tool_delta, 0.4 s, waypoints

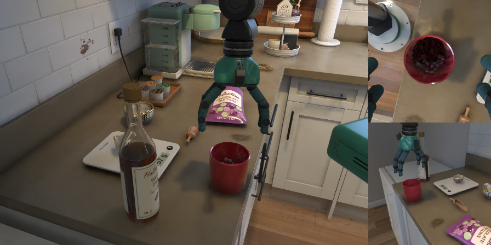R 106 341 595, -1 99 -14, -100 0 6, 116, tips 19 -66 147, 18 66 147, -18 66 147, -18 -66 147. Camera 1419, 0 49 87, 100 0 0

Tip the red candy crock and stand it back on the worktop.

R495500518500500500501t500500500i500500500m500500500r500500500
